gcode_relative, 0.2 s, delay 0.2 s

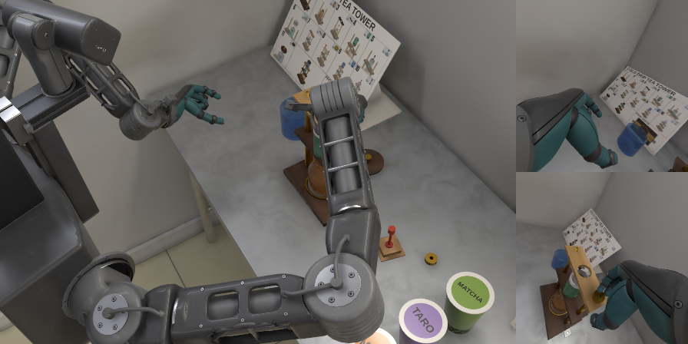R 604 -170 1105, 0 0 -100, 91 41 -1, 41, tips 15 19 124, 23 75 126, 6 77 125, -10 41 66. L 536 172 997, 66 -47 -58, -58 -82 0, 47, tips 15 -4 124, 16 -89 126, 6 -44 74, -10 -40 66. Base. Camera -23 -696 2010, 38 50 -78, 73 -68 -8

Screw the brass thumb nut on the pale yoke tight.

T1 G91 G1 X6.8 Y2.1 Z-4.9 A-0.1 B0.1 C1.9 S32.3
T1 M100 (thumb) 0.0 2.3 -0.5
T1 M100 (index) 0.0 -1.1 -0.5
T1 M100 (middle) 0.0 -1.0 -0.5
T2 G91 G1 X0.0 Y0.0 Z0.0 A0.0 B0.0 C0.0 S46.9
